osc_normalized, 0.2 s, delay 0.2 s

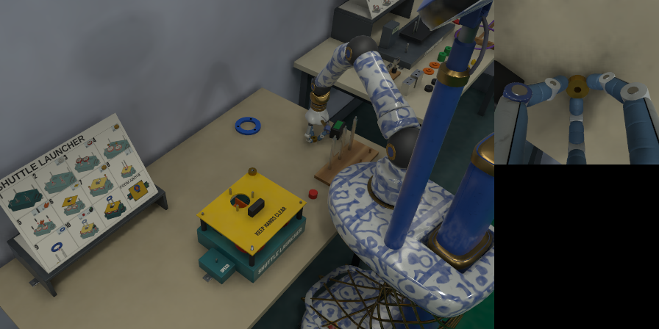R 551 -176 756, 0 1 -100, 77 64 1, 24, tips 0 -20 147, 20 11 147, -16 9 147. Base. Camera -418 936 2022, 56 -44 -70, -62 -78 0

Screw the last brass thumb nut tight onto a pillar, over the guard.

[-0.002, 0.002, 0.026, 0.000, 0.000, 0.014, 0.88, 0.000, 0.000, 0.000, 0.000, 0.000, 0.000, 0.000, 0.000, 0.000, 0.000, 0.000, 0.000]
